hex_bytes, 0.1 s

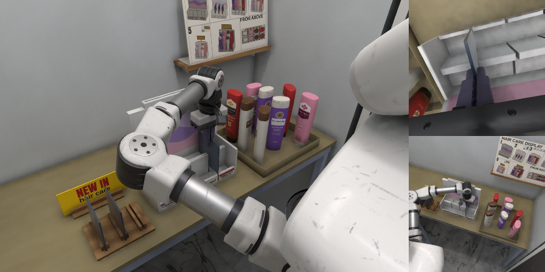R 14 555 776, -1 100 2, -81 1 -59, 3. Base. Camera 701, 0 57 82, 100 0 0

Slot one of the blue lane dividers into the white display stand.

8067FF868800800800F48800800800
